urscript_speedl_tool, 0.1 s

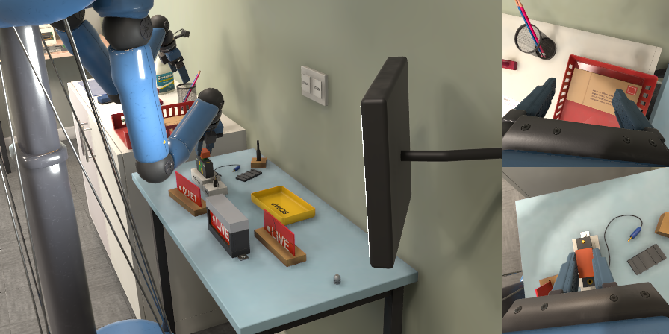R -190 704 1866, -20 86 46, 91 0 40, 26. L -302 564 2334, 22 90 37, 49 22 -84, 94. Base. Camera 824, -2 38 92, 100 5 0

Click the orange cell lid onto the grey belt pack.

speedl(in_tool([-0.007, 0.000, 0.008, 0.00, 0.00, 0.00]), a=5) # right
rq_move(254) # right
speedl(in_tool([0.000, 0.000, 0.000, 0.00, 0.00, 0.00]), a=5) # left
rq_move(0) # left
set_base([0.000, 0.000, 0.00])
